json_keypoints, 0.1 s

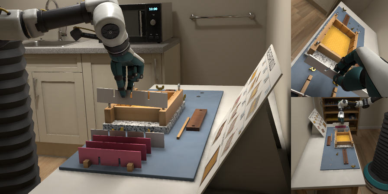R 431 -493 149, 0 0 -100, 54 84 0, 0, tips 15 40 124, 24 53 126, 6 54 125, -10 42 57, -22 41 51. Base. Camera 250 -1500 387, 23 94 -24, 97 -24 -4
{"arm": {"points": [430.4, -492.4, 269.0, 425.1, -500.9, 149.0, 435.9, -484.1, 149.0], "thumb": [15.1, 40.3, 124.1], "index": [23.7, 53.4, 125.7], "middle": [5.9, 53.7, 124.9], "ring": [-10.2, 41.7, 56.6], "little": [-21.7, 41.4, 51.4]}, "base": [0.0, 0.0, 0.000]}

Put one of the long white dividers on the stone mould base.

{"arm": {"points": [442.6, -472.3, 275.3, 436.7, -480.5, 155.3, 450.2, -465.5, 155.3], "thumb": [16.2, 54.1, 119.2], "index": [21.9, 45.6, 122.7], "middle": [5.5, 46.9, 121.7], "ring": [-10.2, 43.7, 55.6], "little": [-21.0, 40.7, 52.0]}}
